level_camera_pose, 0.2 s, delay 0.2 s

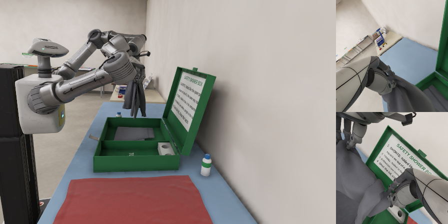R -176 150 1183, -1 100 0, 92 1 40, 0, tips 18 48 132, 26 62 136, 4 61 136, -11 54 132. L -206 149 1398, 0 100 0, 15 0 -99, 0, tips 19 -52 131, 26 -65 136, 5 -62 135, -11 -57 132. Base. Camera 557, 2 26 96, 100 -8 0
R456538546499600500592501540000t500500500i500500500m500500500r500500500 L448537599500600500515500401000t500500500i500500500m500500500r500500500 B500500500

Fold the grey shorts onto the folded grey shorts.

R456537546499600500592501540000t505536478i494472487m501485492 L448537600501600500515500401000t504467479i495528486m500513494
